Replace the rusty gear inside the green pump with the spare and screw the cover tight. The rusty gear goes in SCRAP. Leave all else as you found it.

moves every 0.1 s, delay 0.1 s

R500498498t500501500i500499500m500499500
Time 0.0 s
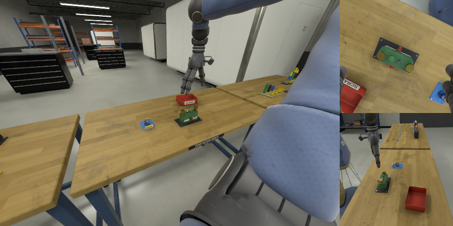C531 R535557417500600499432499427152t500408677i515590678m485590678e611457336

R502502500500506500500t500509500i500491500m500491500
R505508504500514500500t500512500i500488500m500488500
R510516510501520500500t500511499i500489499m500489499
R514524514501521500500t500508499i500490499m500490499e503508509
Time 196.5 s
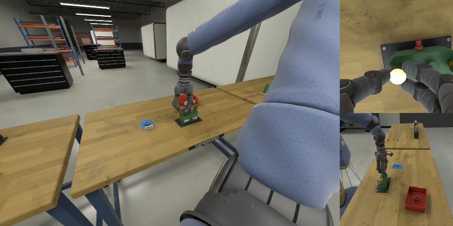C531 R520593414500600500600500508016t500480676i515518677m485518678e599459350

R500498499500549500500
R500498500500549500500
R500498499500549501500
R500498499501548501500
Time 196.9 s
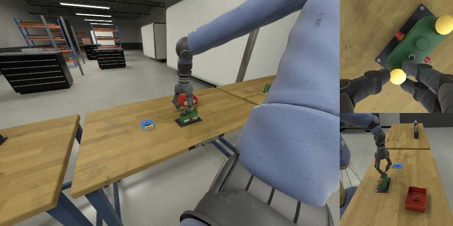C531 R520593414500600500579500439016t500480676i515518677m485518678e604464354

R501499499500548501500e507512507
R501499499500549500500
R501498499500549500500
R501498499501548500500
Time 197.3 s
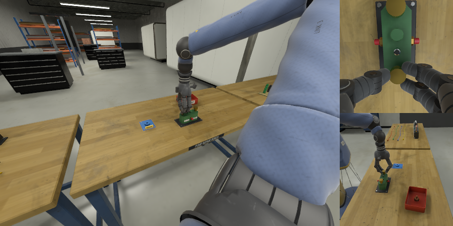C531 R520593415500600500519500402016t500480676i515518677m485518678e606469356

R501499498501548501500
R501499498501547501500e504506503
R501498498500545500500
R500499498500546500500
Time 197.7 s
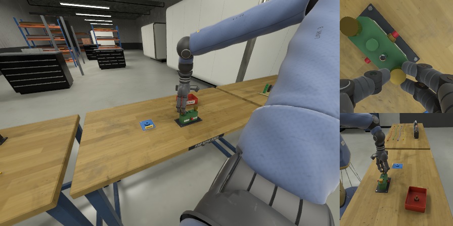C531 R520594415500600500452500412016t500479676i515518677m485518678e608472358

R501499498500548501500e507512505
R501498498500548501500
R501499498500548500500
R500499497500549500500
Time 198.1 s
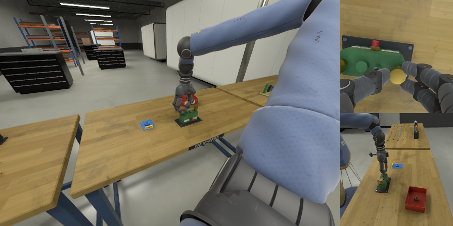C531 R520593414500600500406500466016t500480676i515518677m485518678e612476359

R500499497500549500500
R500499497500549500500
R500499497500549500500
R500499497500548500500
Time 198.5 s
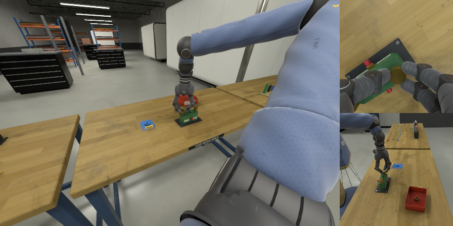C531 R520593414500600500407500537015t500480676i515518677m485518678e614482362

R500499497500548500500e502509505
R499499497500549500500
R499499498500549500500
R499499498500549500500
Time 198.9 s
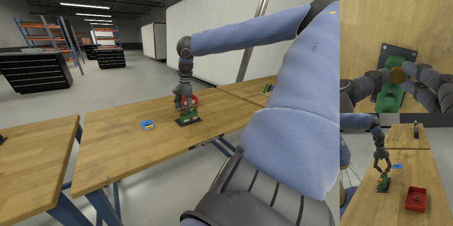C531 R520593414500600500456500590015t500480676i515518677m485518678e615485364

R499499498500545500500
R500499498500528500500
R500499498500510500500
hold
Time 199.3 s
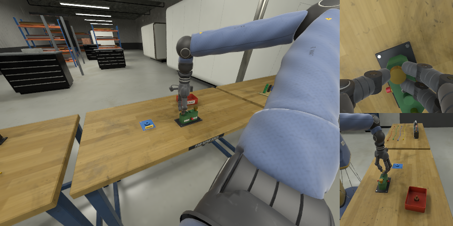C531 R520593414500600500498500600015t500480676i515518677m485518678e616487365

hold
R500498498500499500500t500512495i500491497m500490497e499496498
R500498498500497500500t500504499i500497499m500497499e497490495
R500496498500492500500t500499500i500501500m500501500e497491495
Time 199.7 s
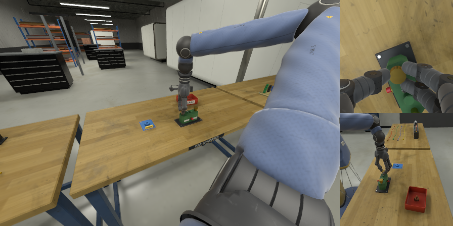C531 R520593414500600500496500600016t500479676i515518678m485518678e615485364

R500494498500484500500t500498500i500502500m500502500
R501495499500471500500t500497500i500503500m500502500
R501496499500458500500t500496500i500503500m500503500
R500498499500452500500t500495500i500505500m500506500
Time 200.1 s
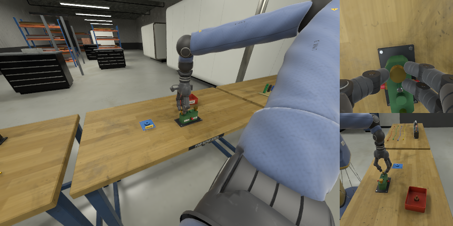C531 R520592414500600500456500590023t500476676i515522678m485521678e614481362

R500498499501452499500
R501498499501452499500
R501498499500451500500e496492496
R501499500499451500500
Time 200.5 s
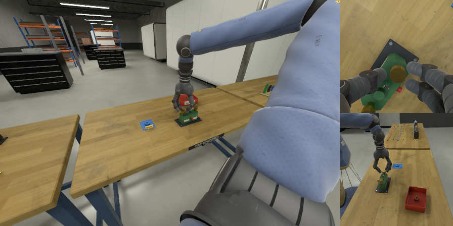C531 R521592414500600500407500538031t500472676i515526678m485526678e612477360

R500498500500451500500
R500499499500452499500
R499498499500452499500e492489496
R499498500500451500500
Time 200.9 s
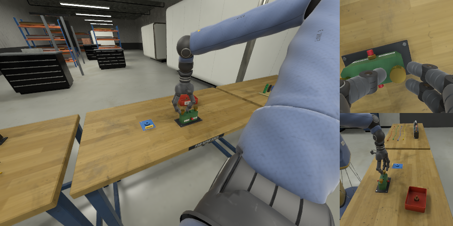C531 R520592414501600500406500467032t500472676i515526678m485526678e609472357

R499498500500451500500
R500498499500451500500
R499498499500451500500e492489495
R499498499500452500500
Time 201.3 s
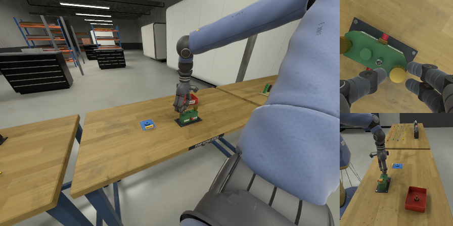C531 R520592415500600500452500412032t500472676i515526678m485526678e606467355

R499498499501452500500
R499499498501451500500
R500498498500451499500
R499498499500452499500
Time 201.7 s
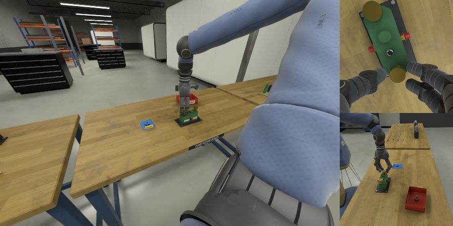C531 R520592415500600500523500403032t500472676i515526678m485526678e602462352

R499498499500452500500e490489495
R499498498500451500500
R500498497500451500500
R500498497500452500500
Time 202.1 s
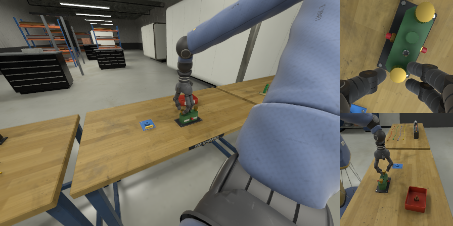C531 R520592414500600500582500443032t500472676i515526678m485526678e597456349

R500498498500452500500
R499498498500451500500
R500499498500451499500
R500499498500451499500e487489495
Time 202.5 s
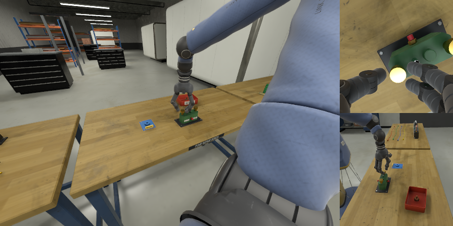C531 R519592414500600500599500511032t500472676i515526678m485526678e592452347

R500498498500452500500
R500498497500452500500
R501498497500451500500
R501498498500451500500e487490495
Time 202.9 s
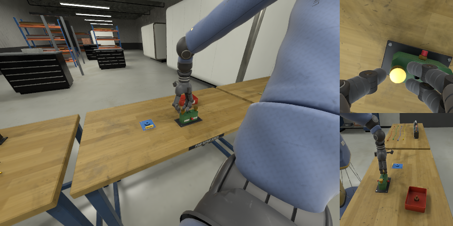C531 R520592414500600500567500575032t500472676i515526678m485526678e587447343

R501498498500453500500
R501499498500468500500
R500499499500487500500
R500498499
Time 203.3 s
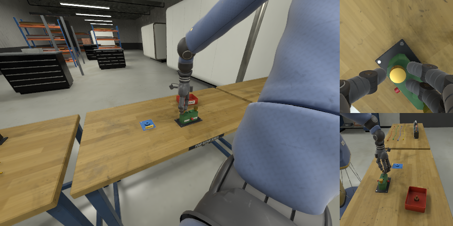C531 R520592414500600500525500597032t500472676i515526678m485526678e583444341

hold
hold
hold
R500501498500501500500t500505500i500495500m500494500e505507507
R500503499500502500500e509511510
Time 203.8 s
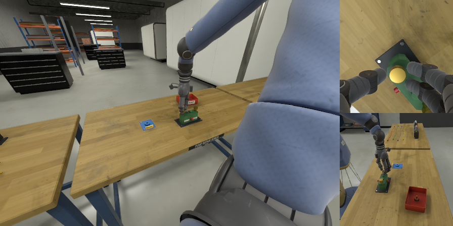C531 R520593414500600500526500597030t500473676i515525678m485525678e584445342

R501502499t500505500i500495500m500494500e507509508
Rt500505500i500495500m500494500e503504505
Rt500499500i500495500m500494500
R499499498501501500500t500499500i500495500m500494500
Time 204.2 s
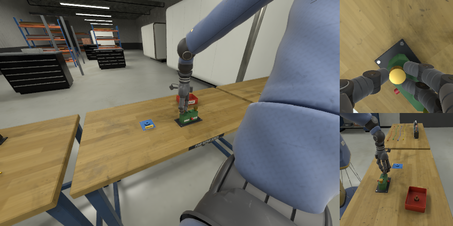C531 R520593414500600500527500596019t500478677i515520678m485519679e586446343

R500499499501507500500t500506498i500496498m500495498e511511509
R500499498500514500500t500519493i500488495m500486494e524522515
R500499498500525500500t500528487i500480491m500478490e528527518
R500498499500533500500t500529486i500478490m500476489
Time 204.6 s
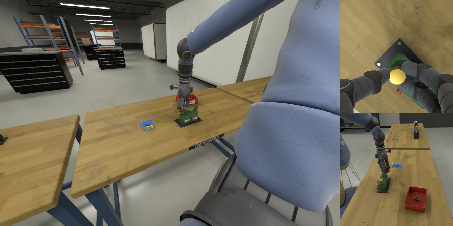C531 R520593414500600500547500588015t500480676i515517677m485517678e594453347

R499498499500538500500t500529486m500476489
R499498499500544500500
R499498499500548501500
R500498499501549501500
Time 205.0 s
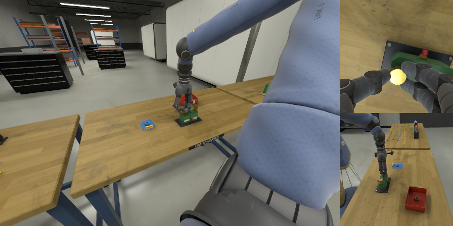C531 R520594414500600500590500543014t500480676i515517677m485517678e599458351

R500498499501550501500
R500498499500550500500
R500498499500550500500
R500498499500550501500
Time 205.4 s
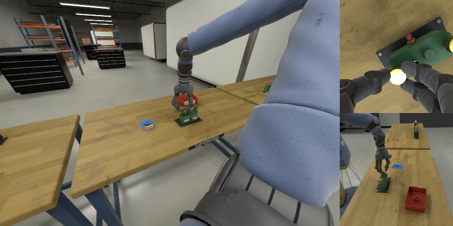C531 R520594414501600500596500470014t500480676i515517677m485517678e603464354

R500498499501550501500e509513507
R501498499500550501500
R500498499500550500500
R501498499500550500500
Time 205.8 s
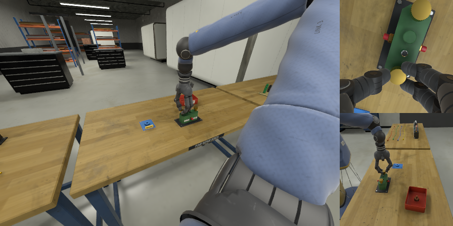C531 R520594415500600500550500413014t500480676i515517677m485517678e606469356

R500498498501547500500
R501498498501545501500e506508503
R501498498501545501500e502502501
R501498498500547500500
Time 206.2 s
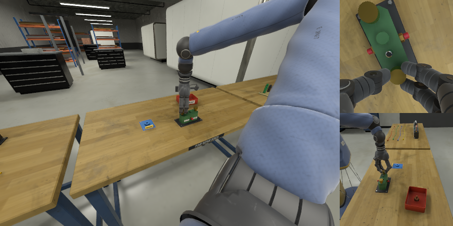C531 R520594415500600500483500401014t500480676i515516677m485517678e608472357

R501498498500547500500
R501498498501547501500
R500498498501548500500
R500498498500548500500
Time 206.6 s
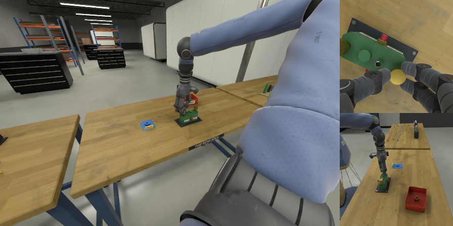C531 R520594414500600500423500436014t500480676i515517677m485517678e611477360

R500498498500548500500e504510505
R500498498501548500500
R500498497501548500500
R500498498500548501500
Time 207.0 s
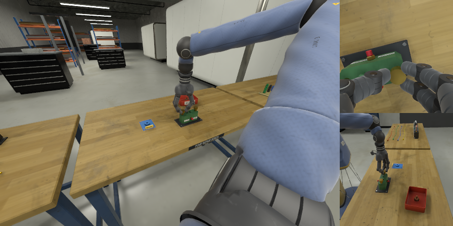C531 R520594414500600501400500503014t500480676i515517677m485517678e613480362

R500498498500548501500
R500498498500545500500e501506504
R500498498500537500500e493488496
R500498498500529500500e489478490
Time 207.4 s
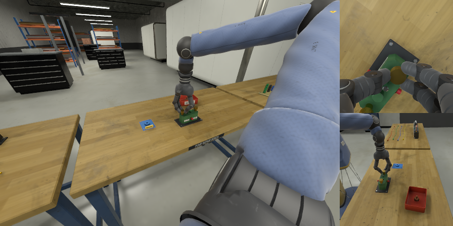C531 R520594414500600500422500563014t500480676i515517677m485517678e613481362

R500498498500525500500
R500498498500525500500e500501501
R500498498500525500500
R500498498501525500500
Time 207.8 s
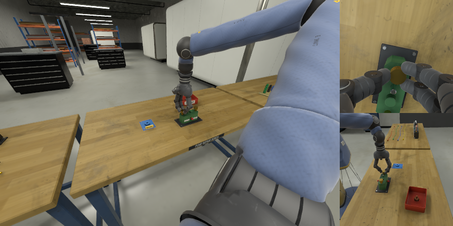C531 R520594414500600500451500587014t500480676i515517677m485517678e612478361

R500498498501524500500
R500498498500524500500
R500498498500525500500e499499500
R500498498500523501500e494486493
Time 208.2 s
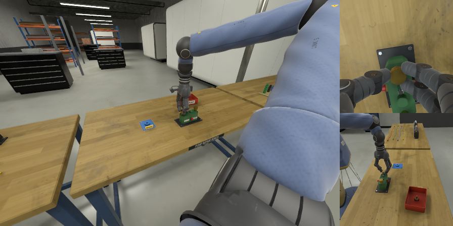C531 R520594413500600500486500599014t500480676i515517677m485517678e612479361

R500498498500513500500
R501498498500504500500
hold
hold
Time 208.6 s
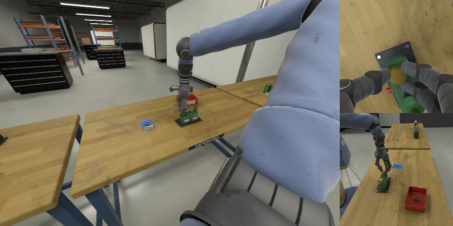C531 R520594414500600500497500600014t500480676i515517677m485517678e611476359

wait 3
Rt500529485i500480492
Rt500524489i500484494m500480492
R500498498500499500500t500509497i500494498m500492498
R500498498500498500500t500499500i500501500m500501500
R501498498500493500500t500498500i500502500m500502500
R501499498500485500500t500497500i500502500m500503500
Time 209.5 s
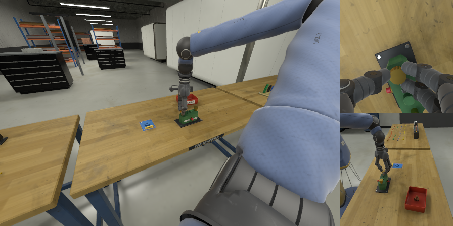C531 R520594413500600500495500600018t500479676i515519678m485519679e611476359

R501499499500472499500t500496500i500503500m500503500
R501498499500459499500t500494500i500506500m500508500
R500498499500453499500t500496500i500507500m500506499e494490496
R500498499500451500500i500504500
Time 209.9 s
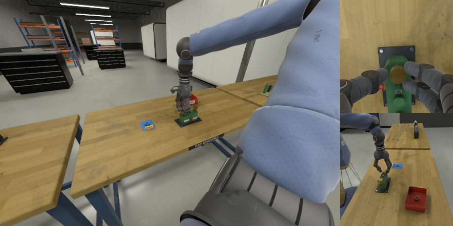C531 R520594414500600500450500586028t500473676i515524678m485524679e609472358

R500498499500451500500m500501500
R501498499500451500500e493490495
R501498500500455499500
R500498499500472500500
